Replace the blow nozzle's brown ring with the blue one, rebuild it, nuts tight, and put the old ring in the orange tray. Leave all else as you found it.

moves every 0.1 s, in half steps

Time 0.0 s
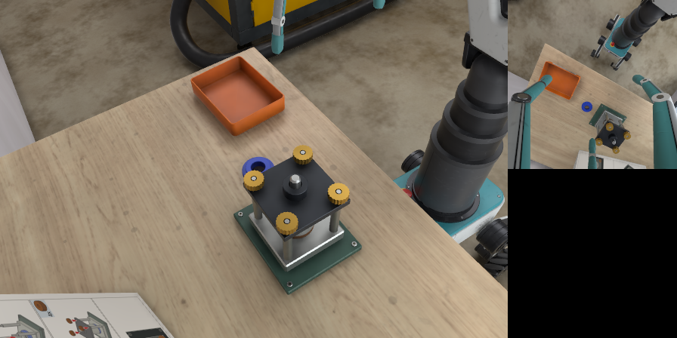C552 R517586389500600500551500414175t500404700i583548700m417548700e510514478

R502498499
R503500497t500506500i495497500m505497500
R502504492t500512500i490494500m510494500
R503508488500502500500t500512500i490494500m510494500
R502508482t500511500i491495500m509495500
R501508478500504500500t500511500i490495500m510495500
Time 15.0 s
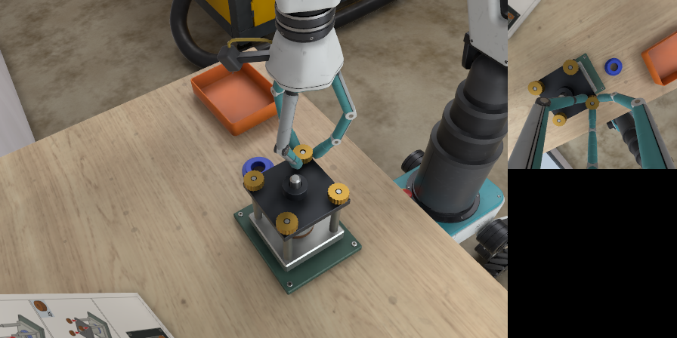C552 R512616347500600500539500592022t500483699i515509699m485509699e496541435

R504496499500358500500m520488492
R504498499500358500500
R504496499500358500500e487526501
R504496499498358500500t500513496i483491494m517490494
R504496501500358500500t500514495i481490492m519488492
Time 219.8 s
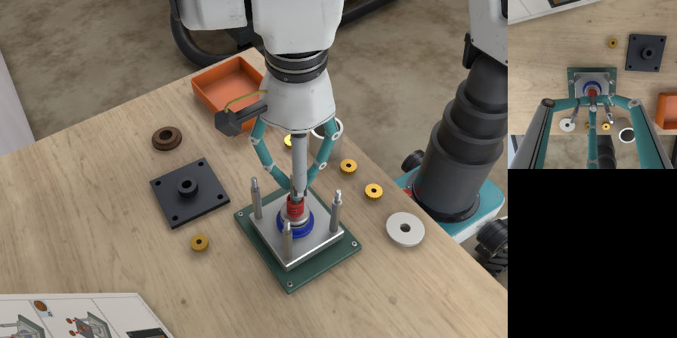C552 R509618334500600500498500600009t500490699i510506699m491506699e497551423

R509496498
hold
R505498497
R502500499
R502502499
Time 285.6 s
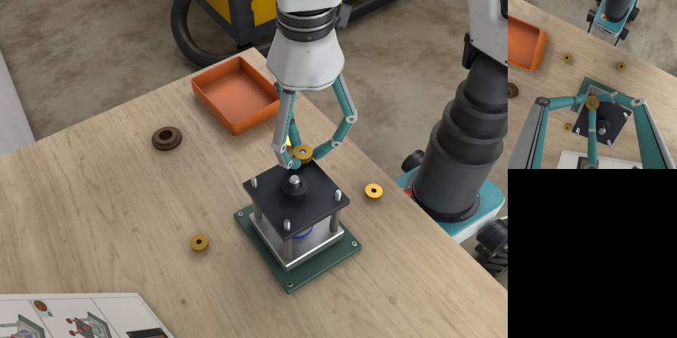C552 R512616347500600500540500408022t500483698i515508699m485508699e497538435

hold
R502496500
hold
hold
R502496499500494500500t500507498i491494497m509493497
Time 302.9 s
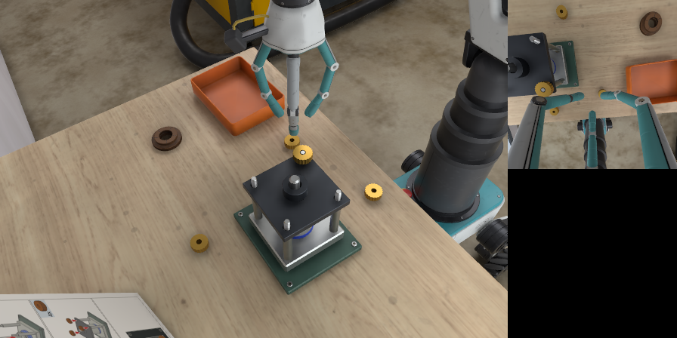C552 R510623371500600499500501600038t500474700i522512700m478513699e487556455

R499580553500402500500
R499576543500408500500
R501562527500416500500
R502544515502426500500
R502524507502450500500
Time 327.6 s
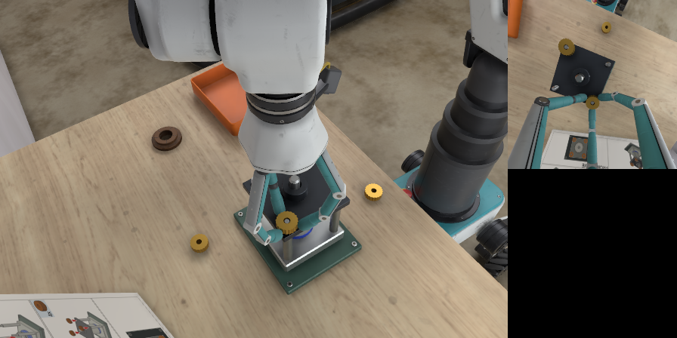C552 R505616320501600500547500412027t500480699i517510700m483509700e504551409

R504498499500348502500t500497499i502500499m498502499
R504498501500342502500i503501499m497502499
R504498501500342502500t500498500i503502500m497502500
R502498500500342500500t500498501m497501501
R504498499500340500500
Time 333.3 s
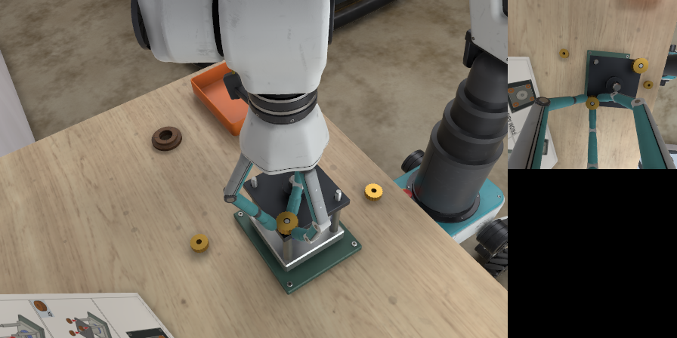C552 R506617320500600500600500501022t500483698i515509699m485509699e503554409

R502498499500644500500
R502498499502644500500t500509497i486494495m512489495
R502498499502644500500
R502498499500646500500
R502498500500638500500
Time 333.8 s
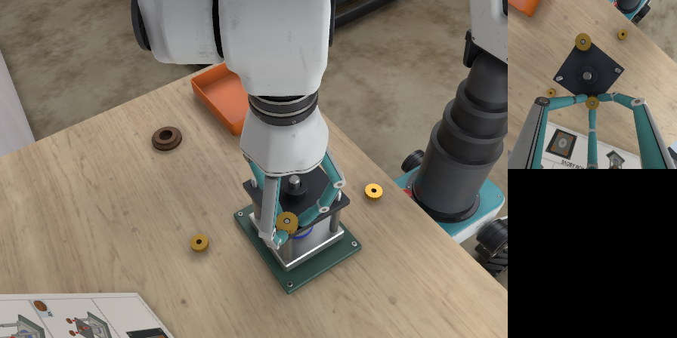C552 R506617320500600500554500416022t500482698i515508699m485509699e504552409

R502498500500600500500t500512497i484493495m514489494
R502498500500556500500t500510497i487494495m512490495
hold
hold
hold
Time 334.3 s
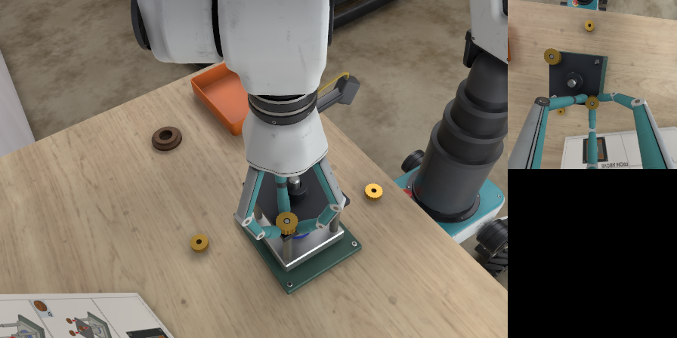C552 R506617320500600500513500401022t500482698i515508699m485509699e504551409

hold
R502498500500496500500t500505499i493497498m506495498
R502498500500482500500t500499500i500500501m500500501
R502498500500442500500i501500500m499500500
R502498499500400502500t500498500i501501500m499501500
R504498499500370500500t500498500i502500499m498501499
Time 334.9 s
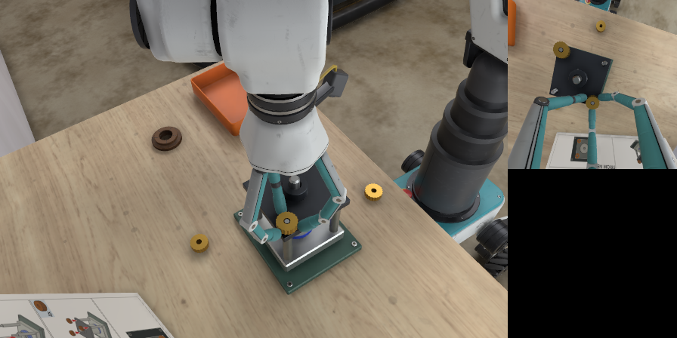C552 R505617320500600500537500407027t500481699i517510699m483509699e504552409

R504498499500356500500t500497500i502500500
R504498499500352500500t500498500i502501500m498501500
R504498499500350500500t500498500i502502500m498501500
R504498501500348502500m498501500
R502498500500348502500t500498500i502501500
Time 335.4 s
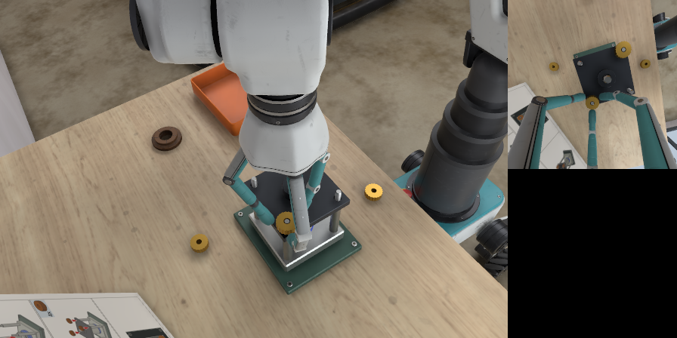C552 R506617320500600500599500484033t500477699i520511699m480511699e504554409

R502498500500348502500t500499501m499501501
R502498499500348500500
R502498499500348500500
R504498499500348500500
R504498501500348500500
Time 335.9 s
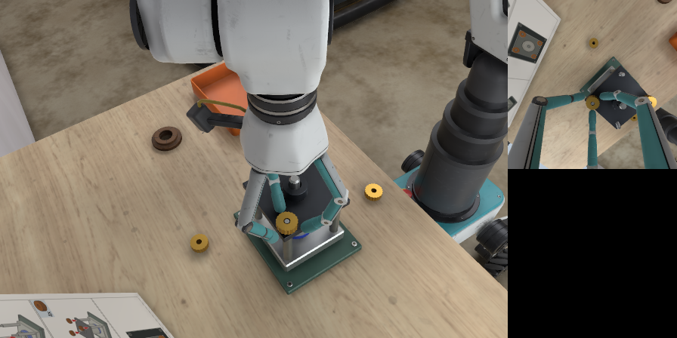C552 R505616320500600500562500579035t500476700i521512699m479512700e503556409

R504500501500348500500
R502498500500348500500
R502498499500348500500
R504498499500348500500
R504498499500348500500
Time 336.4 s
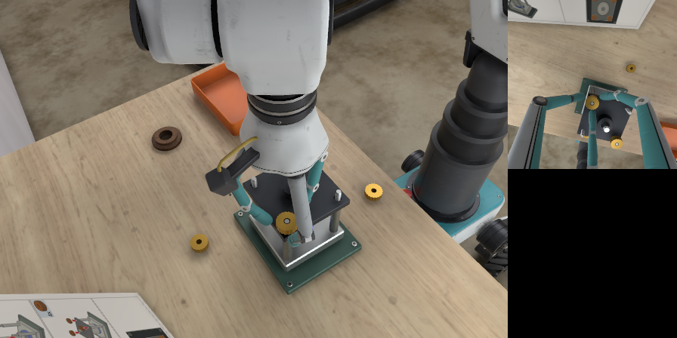C552 R505616320500600500461500592035t500476700i521512699m479512700e503557408

R504498499500348500500
R502498500500348500500
R502498500500348500500
R502498500500348500500
R504498499500348500500
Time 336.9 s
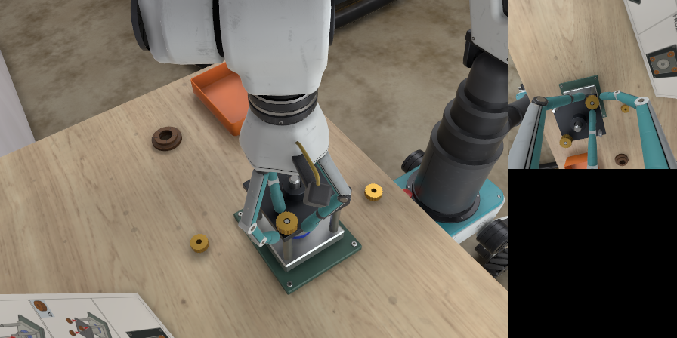C552 R505616320500600500401500511035t500476700i521512699m479512700e503558408

R504498499500348500500
R504498499500348500500
R502498499500356500500
R502498500500396500500
R502498500500442500500
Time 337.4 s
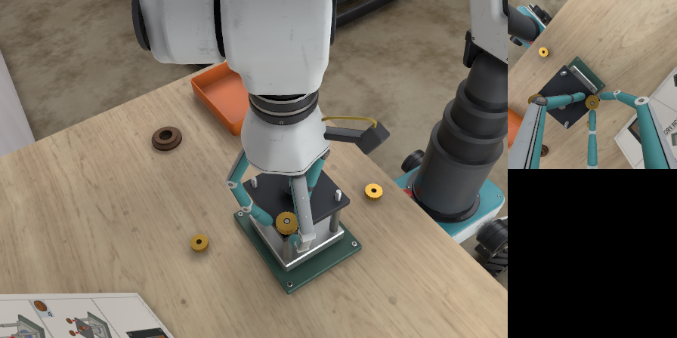C552 R506616320500600500437500422035t500476700i521512699m479512700e503559408

hold
hold
hold
hold
R504498499500504500500t500506500i496498501m505497500
R504498499500510500500i492496501
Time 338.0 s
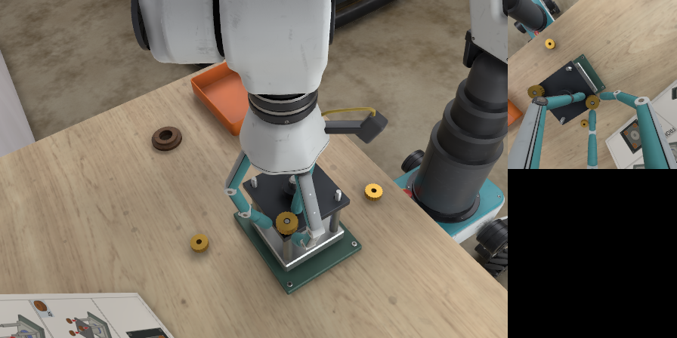C552 R505616320500600500445500416033t500477700i521512699m480512700e503559408

R504498499500522500500t500506500i496498501m505497500
R502498499500540500500t500504500i495498500m504498500
R502498499500572500500t500507498i493496497m508495497
R502500499500602500500t500512496i485492494m515490494
R502500499500624500500
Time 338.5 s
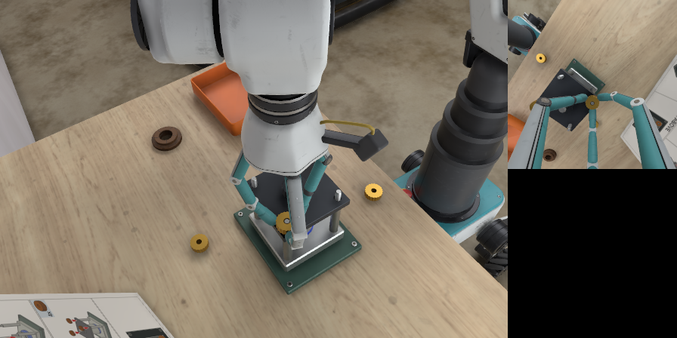C552 R506617320500600500419500441023t500482700i516509700m485509700e503559408

R502498499500632500500
R502498500500636500500t500512496
R502498500500636500500e500492500
R502498500500638500500
R502498500502638500500
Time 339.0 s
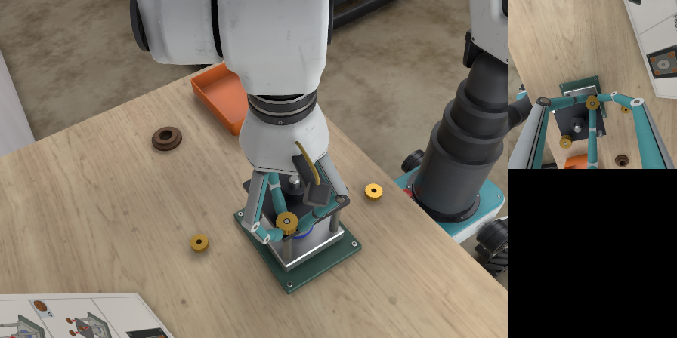C552 R506617320501600500405501530022t500483699i515509699m485509700e503558408

R502498499502638500500
R504498499500638502500
R504498501500638502500
R502498500500638502500
R502498500500638500500
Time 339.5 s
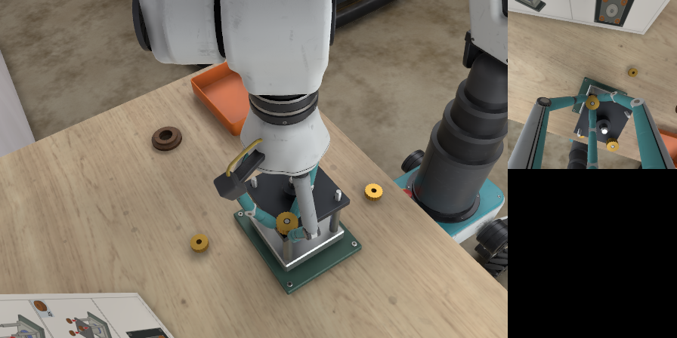C552 R506617320500600500471500596022t500483699i516509699m485509700e503557409

R502498500500632500500
R502498500500610500500
R502498500500584500500
R504498501500562500500
R504498501500552500500t500511496i485494494m513489494
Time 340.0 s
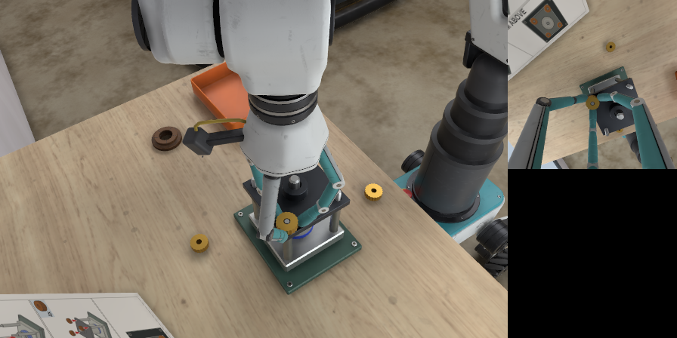C552 R506617320500600500542500591022t500483699i516508700m485510700e503556409

R504498501500550500500t500512496i484493494m514488494
R502496500500548500500t500514495i481492493m516487493
R502496500500548500500t500516495i479491492m518486492
R502496499500548500500i478491492m518485492
R502498500502548500500
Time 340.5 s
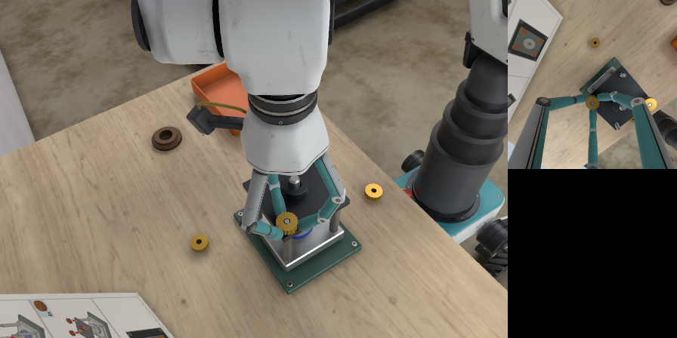C552 R506617320500600500570500571022t500483699i516507699m486510699e503555409

R504498499502546500500t500516494m518483491
R504498499500538500500i478494492m517482491
R504496499500528500500i477496492m516481491
R504496501500522500500
R504496501500518500500t500515495i475498492m517481491
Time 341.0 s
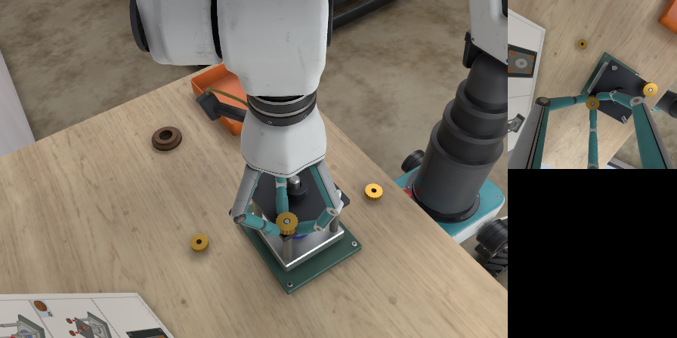C552 R505617320500600500586500552022t500483698i517506699m486510699e503555409

R504496499500518502500
R504496499500516502500
R504496499500516500500
R504498499500516500500
R504498501500518500500
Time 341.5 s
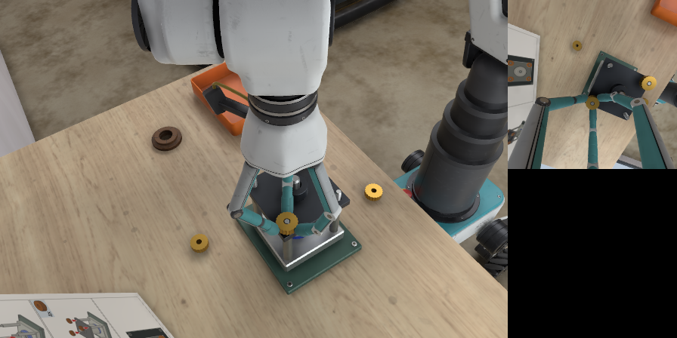C552 R506617320500600500591500542022t500483699i515509699m486510699e503555409

R504496501500516500500m516481491
R502496500500516500500
R502496499500516500500
R502496499500518500500
R504498499500518500500
